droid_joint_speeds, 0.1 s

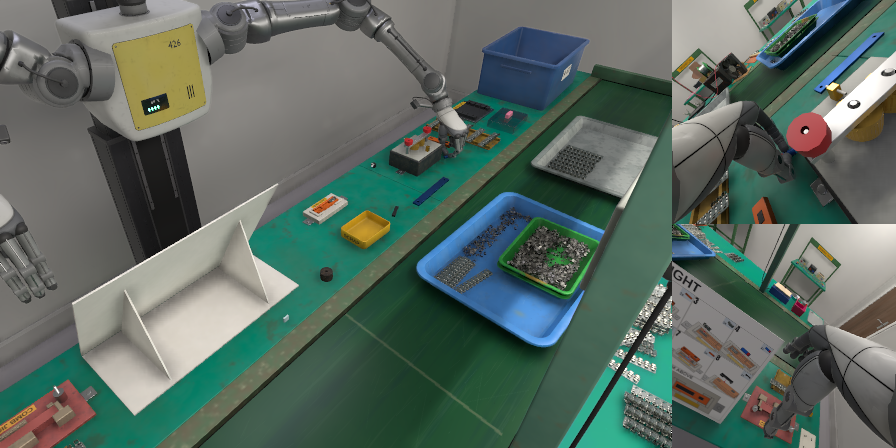R joints 9 134 -28 129 90 -20 43, 493 -500 1050, 0 0 -100, 100 0 0, 104, tips 9 -10 133, 25 112 135, 7 113 135, -11 113 131. L joints 56 85 -91 72 139 -21 -42, 594 670 768, 3 -1 -100, -98 18 -3, 0, tips 18 -41 123, 19 -60 125, 7 -47 73, -11 -44 65. Torso joints 666. Base. Camera 1193 -588 1552, -51 59 -62, 76 65 0

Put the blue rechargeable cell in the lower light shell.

[0.00, 0.00, 0.00, 0.00, 0.00, 0.00, 0.00, 0.00, 0.000, 0.000, 0.000, 0.000, 0.000, 0.000, 0.000, 0.000, 0.000, 0.000, 0.000, 0.000, 0.08, 0.06, -0.05, 0.07, -0.06, -0.01, 0.08, 1.00, 0.000, 0.000, 0.000, 0.000, 0.000, 0.000, 0.000, 0.000, 0.000, 0.000, 0.000, 0.000, 0.000, 0.000, 0.000, 0.00]
